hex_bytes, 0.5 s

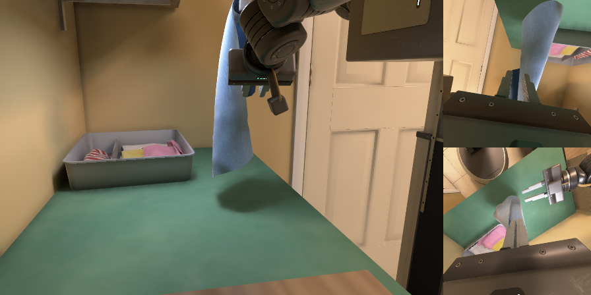R 48 -129 736, 0 98 -20, -13 -20 -97, 2. L 65 41 653, -3 45 89, -100 -1 -2, 23. Base. Camera 301, 0 24 97, 100 0 0

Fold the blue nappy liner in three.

800800800800800800FEE74F8188D583A7317ECD1D800800800
